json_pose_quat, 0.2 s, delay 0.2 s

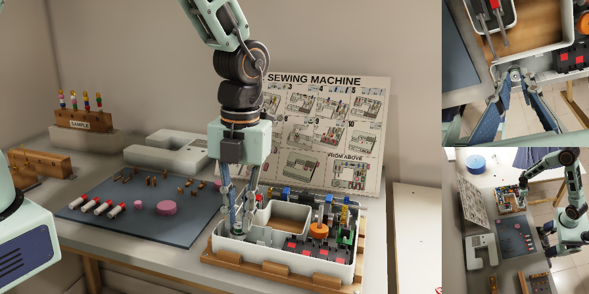R 368 -224 83, -2 0 -100, 26 -97 -1, 19. Base. Camera -104 -544 449, 74 56 -37, 60 -80 -2
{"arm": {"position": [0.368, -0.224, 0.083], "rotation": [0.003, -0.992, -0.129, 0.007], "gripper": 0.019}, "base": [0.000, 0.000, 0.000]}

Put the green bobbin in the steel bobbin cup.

{"arm": {"position": [0.368, -0.223, 0.076], "gripper": 0.009}}
